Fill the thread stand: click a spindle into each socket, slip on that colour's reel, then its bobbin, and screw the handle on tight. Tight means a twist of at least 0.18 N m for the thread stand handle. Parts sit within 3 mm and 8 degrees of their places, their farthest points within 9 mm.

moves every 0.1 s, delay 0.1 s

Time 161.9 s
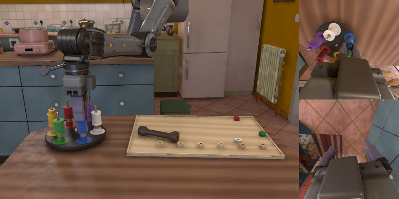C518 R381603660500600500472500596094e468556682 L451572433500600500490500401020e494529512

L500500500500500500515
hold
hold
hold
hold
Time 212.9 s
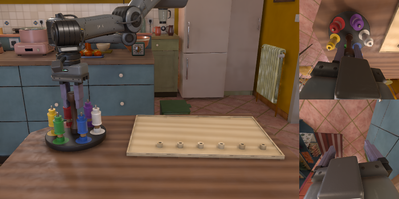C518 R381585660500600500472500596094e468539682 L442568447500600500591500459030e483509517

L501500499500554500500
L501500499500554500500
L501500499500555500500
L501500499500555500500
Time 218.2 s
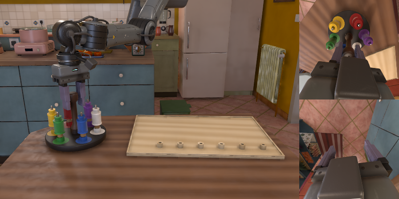C518 R381586660500600500472500596094e468539682 L443568447500600500555500584040e493519520

L499500500500447499500
L500500500499447500500
L501500500499446500500
L500500500500446500500
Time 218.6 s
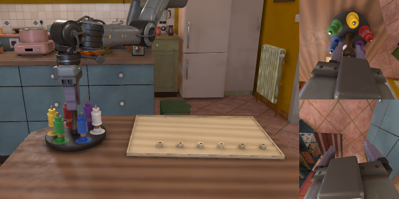C518 R381586660500600500472500596094e468539682 L443568447500600500476500597040e493520522

L500500499500447500500
L500500499500447500500
L500500500500446500500
L500500500500446500500
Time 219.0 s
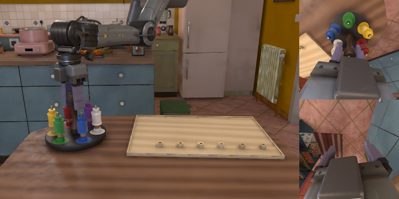C518 R381586660500600500472500596094e468539682 L442568447500600500418500557040e493520522

L500499500500447500500
L500499500500447499500
L500500500500446499500
L500500500500447500500
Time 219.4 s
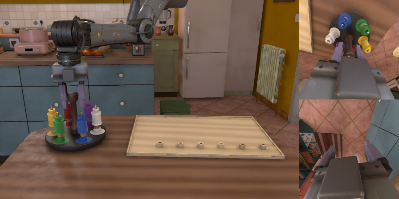C518 R381586660500600500472500596094e468539682 L443568447500600500406500467040e490517520

L500500500500447500500
L500500500500447500500
L499500500500447500500e485485494
L500500500500446500500
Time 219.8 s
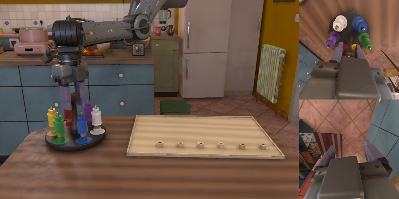C518 R381586660500600500472500596094e468539682 L443568447500600500451500413040e487514519

L500499500500446499500
L500500500500447499500e488487497
L500500500500447500500e495495500
L500501501500447500500e500500500
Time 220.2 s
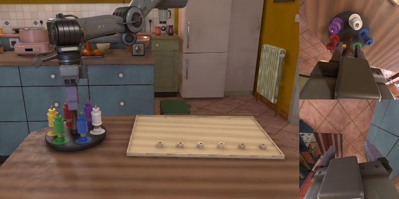C518 R381585660500600500472500596094e468539682 L442568447500600500540500408040e480507517

L500500500500446499500e500500500
L500500500500446499500e499499500
L500499500499448500500e498498500
L500500500500465500500
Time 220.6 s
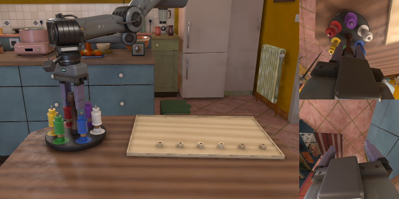C518 R381585660500600500472500596094e468539682 L442568447501600500591499458040e480507517

L500501500500486500500
hold
L500500500500501500483
L500499500500501500500
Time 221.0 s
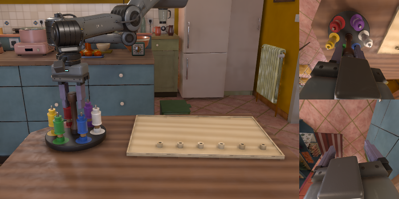C518 R381585660500600500472500596094e468539682 L442568447500600500598500478040e479506517

hold
L500500500
hold
hold
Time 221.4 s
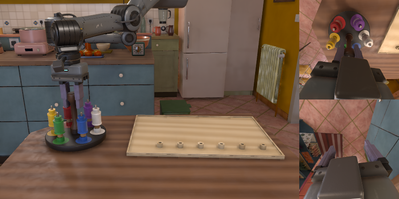C518 R381585660500600500472500596094e468539682 L442568447500600500598500478030e479506517

L501501500500501500500
L501501500500518500492
L501501500500541500500e515515503
L501501499500552500500
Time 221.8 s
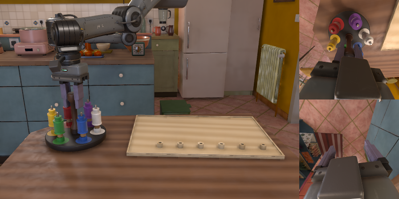C518 R381585660500600500472500596094e468539682 L442568447500600500587500450030e482509517

L501501500500554500500
L501500500500554500500
L501500500500555499500
L501500500500555499500
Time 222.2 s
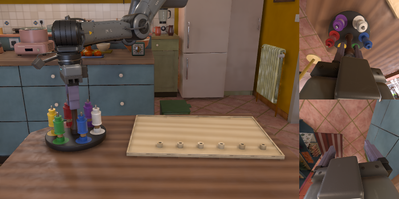C518 R381586660500600500472500596094e468538682 L442568447500600500533500406030e487514519

L502500499500555499500
L501500499500555500500
L501500499500555500500
L501500499500554500500
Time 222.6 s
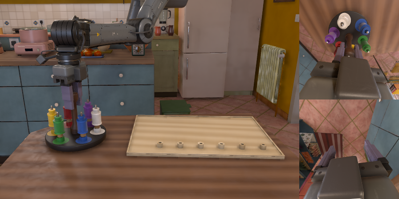C518 R381585660500600500472500596094e468538682 L442568447500600500443500418030e491518521

L501500500500554500500
L501500499500555500500
L501500499500555499500
L501500499500555500500
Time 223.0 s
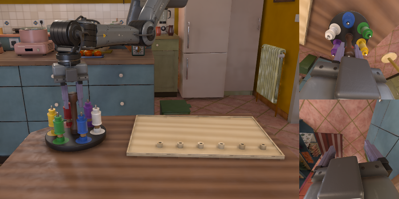C518 R381585660500600500472500596094e468538682 L442568447500600500401500486030e493520522

L501500499500555500500
L501500499500555500500
L501500499500554500500
L501500499500554500500
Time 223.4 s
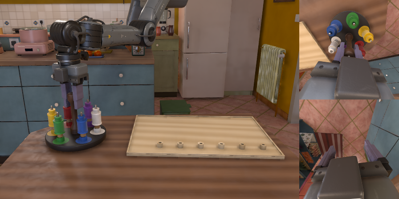C518 R381585660500600500472500596094e468538682 L442568447500600500423500563030e493520521

L501500499500555500500
L501500499500555500500
L501500499500554500500
L501500499500554500500
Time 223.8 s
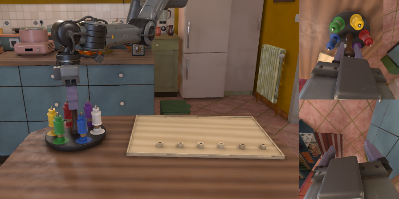C518 R381585660500600500472500596094e468538682 L442568447500600500494500600030e492517519

L501500499500555500500e499489487
L501500499500555500500
L501500499500555500500
L501500500500555500500
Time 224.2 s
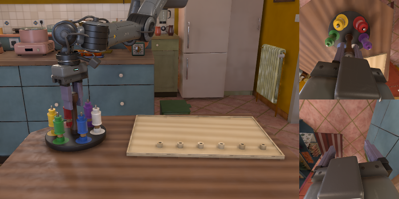C518 R381585660500600500472500596094e468539682 L442568447500600500562500578030e492514515

L501499499500554500500
L501499499500554500500
L501499500500555500500e502492492
L501499500500555500500e501499499
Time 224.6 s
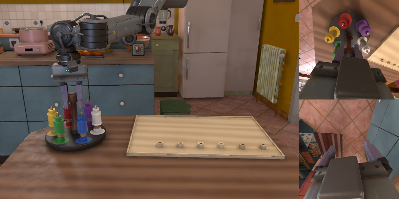C518 R381585660500600500472500596094e468539682 L442568447500600500600500508030e493507508

L501499500500555500500e500500500
L501499499500554500500e500500500
L501499499500553500500e501498498
L501499499500536500500
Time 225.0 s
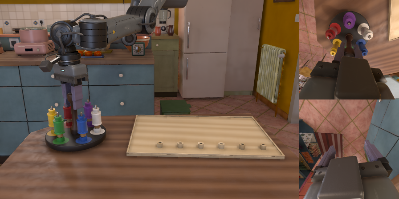C518 R381585660500600500472500596094e468539682 L442568447500600500566500425030e493506508

L501499500500514500500
hold
L501499499500501500500
hold
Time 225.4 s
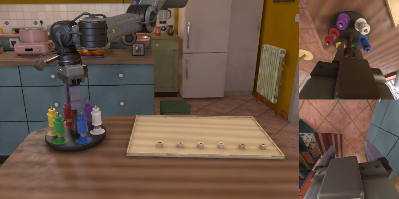C518 R381585660500600500472500596094e468539682 L442568447500600500557500418030e493506507

hold
L501499500500500500510
hold
hold
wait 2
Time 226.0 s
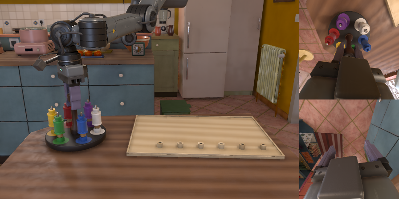C518 R381585660500600500472500596094e468539682 L442568447500600500556500417039e493506507

L500500500
L500500500500499500500
L500500500500482500500
L499500500500461500500
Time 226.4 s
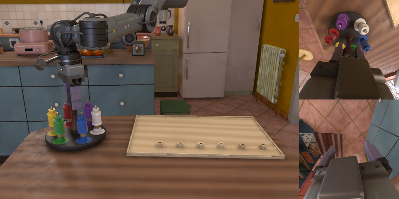C518 R381586660500600500472500596094e468539682 L443568447500600500560500420040e493506507

L500501501500451500500e497516515
L500501500500449500500
L500500500500449500500
L500499500499449499500
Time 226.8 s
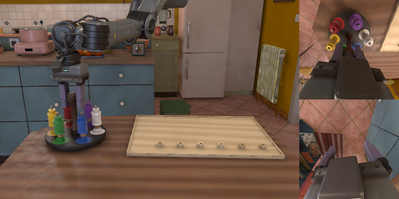C518 R381586660500600500472500596094e468539682 L442568447500600500598500481040e492511512

L500500500499449499500
L500501500500449500500
L500500500500449500500
L500500500499450500500
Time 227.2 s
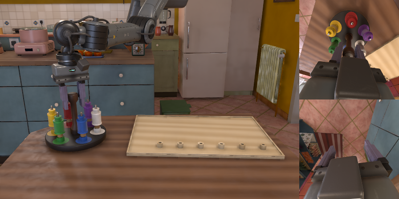C518 R381586660500600500472500596094e468539682 L442568447500600501576499565040e492517518

L500500500499449500500
L500500500500449500500
L500500500500449500500
L500500500500449500500
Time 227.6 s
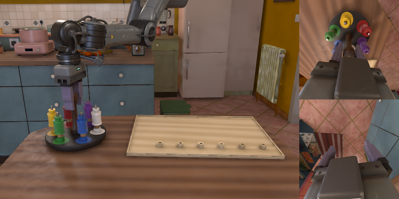C518 R381586660500600500472500596094e468539682 L442568447500600500517500598040e493519521

L500500500500449500500
L500500500500449499500
L500500500500449499500
L500500500500449500500
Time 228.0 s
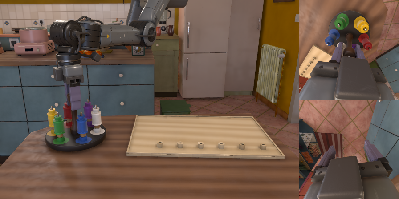C518 R381585660500600500472500596094e468539682 L442568447500600500434500575040e493520522

L500500500499450500500
L500500500499450500500
L500500500500449500500
L500500499500449500500
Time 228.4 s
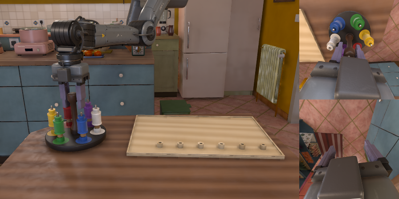C518 R381586660500600500472500596094e468539682 L443568447500600500401500517040e492520522

L500499499500449500500
L500500500500450500500
L500500500500467500500
L500500500500487500500
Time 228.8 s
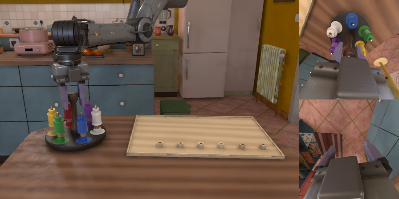C518 R381585660500600500472500596094e468539682 L442568447500600500418500443040e490517520

hold
L500500500500501500480
hold
hold
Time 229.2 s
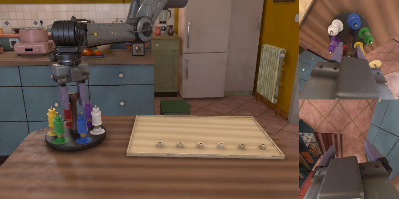C518 R381585660500600500472500596094e468539682 L442568447500600500419500441040e490517520

hold
hold
hold
L500500501500501500500
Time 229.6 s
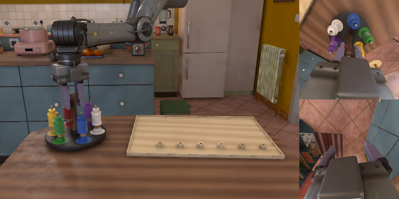C518 R381585660500600500472500596094e468539682 L442568447500600500419500441030e489517520

L500500501500516499500
L500500501500536500500
L501500501500546500500
L501500501500548499500
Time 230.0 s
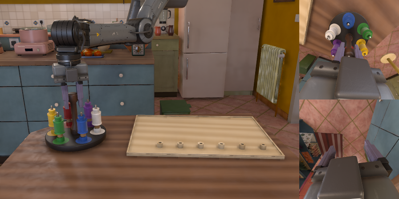C518 R381585660500600500472500596094e468539682 L442568447500600500402500482030e491518521

L501500501500549499500
L501500501500549500500
L501500501500549500500
L502500501500548499500
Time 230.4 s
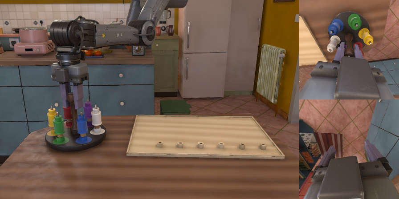C518 R381585660500600500472500596094e468539682 L442568447500600500415500553030e493520522

L502500501500548499500
L502500501500549499500
L502500500500549499500
L503500500500548499500
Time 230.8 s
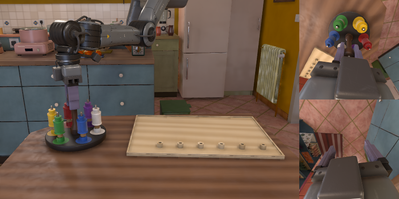C518 R381585660500600500472500596094e468539682 L442568447500600500473500596030e493520522

L503500500500548499500
L503500500500549499500
L503500499500549500500
L503500499500548500500
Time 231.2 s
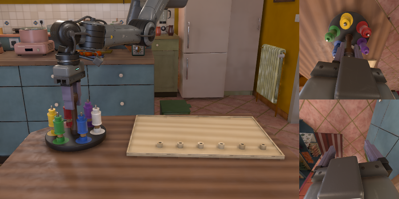C518 R381585660500600500472500596094e468539682 L442568447500600500544500590030e492518520

L503500499500541500500
L502500499500533499500
L501499499500529499500
L501500500500528500500e500498498
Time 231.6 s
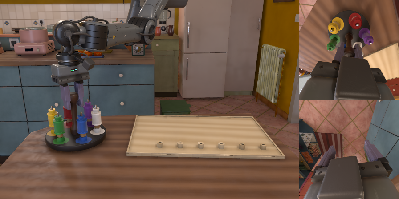C518 R381586660500600500472500596094e468539682 L442568447501600500579500561031e492517518

L501500501501520500500
L501500501500509500500
L501500501500504500500
hold
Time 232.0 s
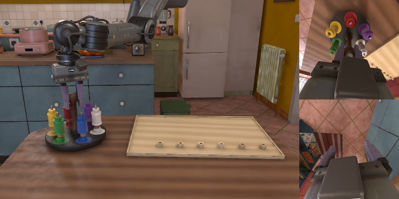C518 R381585660500600500472500596094e468539682 L442568447500600500590500543030e492516518

L501500501500503500523
hold
hold
hold
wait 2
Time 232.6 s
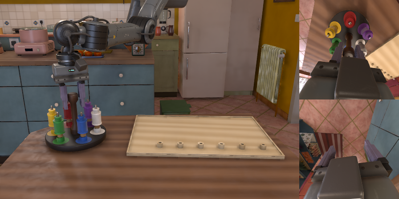C518 R381586660500600500472500596094e468539682 L443568447500600500591500542053e492516518

hold
hold
L499489499498500502500
L499476498495500504500
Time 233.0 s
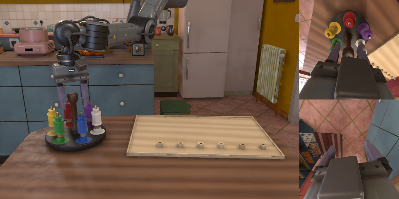C518 R381586660500600500472500596094e468539682 L442566447499600498591502541053e492517518

L500465496491500506500
L504461493488500508500
L518467485489500507500
L532478477492500505500
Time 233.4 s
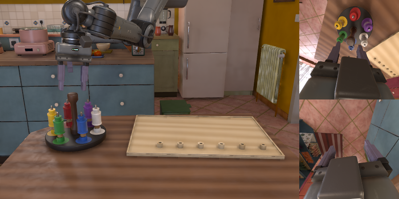C518 R381585660500600500472500596094e468539682 L446551443488598483590517540053e492521524

L539487472
L538493473
L530496479
L521498486
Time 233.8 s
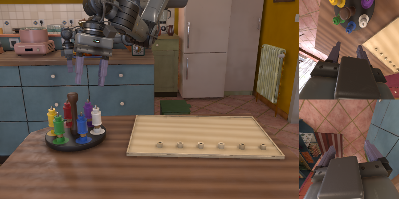C518 R381586660500600500472500596094e468539682 L460547433486597480590521539053e495520520

L511499493
hold
L500500500
hold
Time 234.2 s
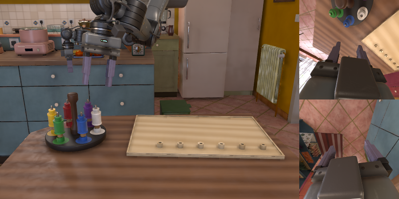C518 R381585660500600500472500596094e468539682 L464546430486597480590521539053e497518518

hold
hold
hold
hold
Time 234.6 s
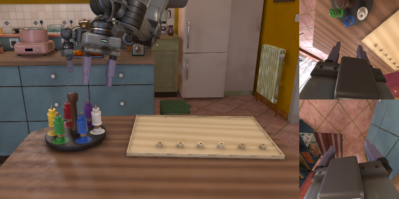C518 R381586660500600500472500596094e468539682 L464547430487597480590521539053e497518518

hold
hold
hold
hold
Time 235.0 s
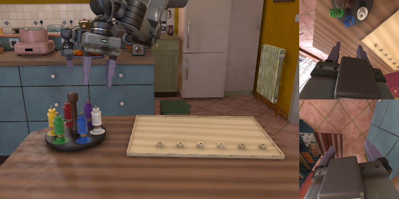C518 R381586660500600500472500596094e468539682 L464547430487597480590521539053e497518518

done
